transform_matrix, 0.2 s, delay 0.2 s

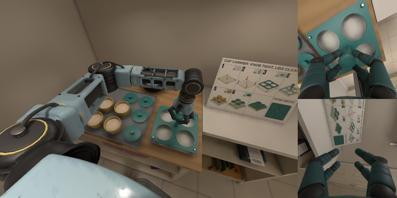R 472 -375 630, 98 8 -20, 20 2 98, 36, tips 19 -26 131, 19 26 131, -19 26 131, -19 -26 131. L 443 71 541, -1 0 -100, -23 -97 0, 21, tips 19 18 130, 19 -19 131, -19 -17 130, -19 17 130. Base. Head 32 49. Camera 120 40 1010, 56 34 -75, 52 -85 0
right matrix: -0.085 0.204 0.975 0.472 0.996 0.017 0.084 -0.375 0.000 0.979 -0.205 0.630; gripper: 0.036; thumb: 0.019 -0.026 0.131; index: 0.019 0.026 0.131; middle: -0.019 0.026 0.131; ring: -0.019 -0.026 0.131
left matrix: 0.974 -0.227 -0.006 0.443 -0.227 -0.974 0.004 0.071 -0.007 -0.002 -1.000 0.541; gripper: 0.021; thumb: 0.019 0.018 0.130; index: 0.019 -0.019 0.131; middle: -0.019 -0.017 0.130; ring: -0.019 0.017 0.130
base: 0.000 0.000 0.000
head: 0.550 0.851

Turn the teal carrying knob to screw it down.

right matrix: -0.085 0.204 0.975 0.471 0.996 0.017 0.084 -0.375 0.000 0.979 -0.205 0.630
left matrix: 0.315 -0.949 0.000 0.443 -0.949 -0.315 0.003 0.071 -0.003 -0.001 -1.000 0.543; gripper: 0.006; thumb: 0.018 -0.006 0.118; index: 0.019 0.019 0.108; middle: -0.019 0.019 0.108; ring: -0.019 -0.019 0.108
